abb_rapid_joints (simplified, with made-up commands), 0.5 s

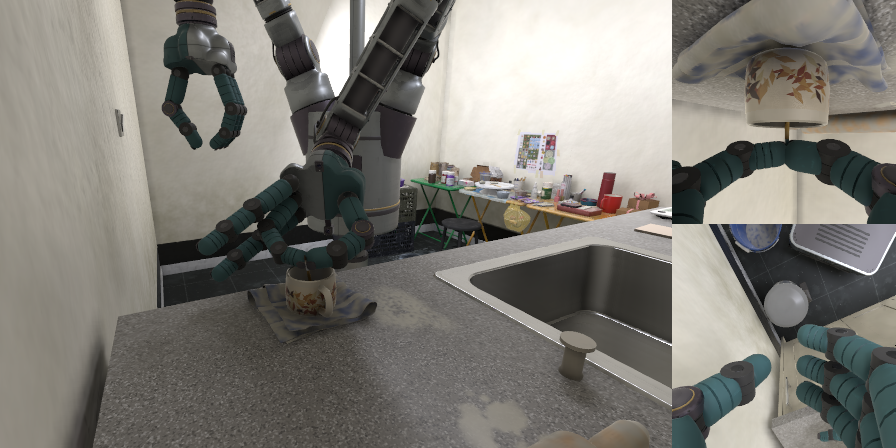R joints -6 22 -2 122 -30 41 -83, 552 -199 252, 1 0 -100, -35 94 0, 28, tips 0 -29 232, 37 27 234, 0 27 234, -37 27 234. L joints 12 63 13 117 -162 68 56, 825 165 87, 85 14 -50, -17 99 -1, 0, tips 0 14 208, 37 -143 223, 0 -7 210, -37 -135 229. Torso joints 266. Camera 1263 363 288, -91 -31 -28, -32 95 0
T_ROB_R: MoveAbsJ [-5.8,21.8,-2.3,121.7,-29.8,41.2,-83.3], v10, fine, tool0;
T_ROB_R: g_MoveTo 28.0;
T_ROB_R: Set_thumb [0.0,-29.5,232.0];
T_ROB_R: Set_index [36.8,27.0,234.5];
T_ROB_R: Set_middle [0.0,26.8,234.4];
T_ROB_R: Set_ring [-36.8,27.1,234.4];
T_ROB_L: MoveAbsJ [12.5,62.5,13.0,117.3,-162.0,67.8,56.3], v10, fine, tool0;
T_ROB_L: g_MoveTo 0.0;
T_ROB_L: Set_thumb [0.0,14.3,207.8];
T_ROB_L: Set_index [36.8,-142.9,223.5];
T_ROB_L: Set_middle [0.0,-7.5,210.5];
T_ROB_L: Set_ring [-36.8,-135.4,228.5];
Set_torso [265.8];

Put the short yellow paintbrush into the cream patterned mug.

T_ROB_R: g_MoveTo 27.9;
T_ROB_R: Set_thumb [0.0,-29.6,232.0];
T_ROB_R: Set_index [36.9,27.1,234.4];
T_ROB_R: Set_middle [0.0,27.7,234.6];
T_ROB_R: Set_ring [-36.9,26.9,235.1];
T_ROB_L: g_MoveTo 22.0;
T_ROB_L: Set_thumb [0.0,29.1,207.9];
T_ROB_L: Set_index [36.9,-156.0,213.3];
T_ROB_L: Set_middle [0.0,-25.6,210.5];
T_ROB_L: Set_ring [-36.9,-156.2,214.4];
